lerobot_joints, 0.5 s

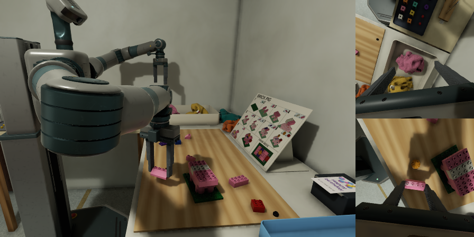R joints 84 74 -93 141 -98 86 19, 383 -346 67, 0 0 -100, 74 -67 0, 62. L joints 121 67 -103 98 -76 103 -128, 539 479 291, 0 0 -100, -35 94 0, 128. Torso joints 637. Base. Camera 279 -931 429, 26 92 -28, 96 -27 2
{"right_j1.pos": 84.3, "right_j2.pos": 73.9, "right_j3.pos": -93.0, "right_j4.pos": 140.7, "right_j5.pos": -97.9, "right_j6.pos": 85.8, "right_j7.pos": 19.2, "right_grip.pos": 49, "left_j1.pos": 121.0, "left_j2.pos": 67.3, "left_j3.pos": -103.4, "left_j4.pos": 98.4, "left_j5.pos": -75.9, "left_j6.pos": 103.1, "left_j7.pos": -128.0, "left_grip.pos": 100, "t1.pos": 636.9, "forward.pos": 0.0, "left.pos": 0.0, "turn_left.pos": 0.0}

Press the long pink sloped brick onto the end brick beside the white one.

{"right_j1.pos": 91.7, "right_j2.pos": 69.9, "right_j3.pos": -89.2, "right_j4.pos": 133.2, "right_j5.pos": -88.1, "right_j6.pos": 91.3, "right_j7.pos": 62.6, "right_grip.pos": 39, "left_j1.pos": 120.6, "left_j2.pos": 67.4, "left_j3.pos": -102.8, "left_j4.pos": 98.4, "left_j5.pos": -76.1, "left_j6.pos": 103.4, "left_j7.pos": -127.9, "left_grip.pos": 100, "t1.pos": 636.7, "forward.pos": 0.0, "left.pos": 0.0, "turn_left.pos": 0.0}
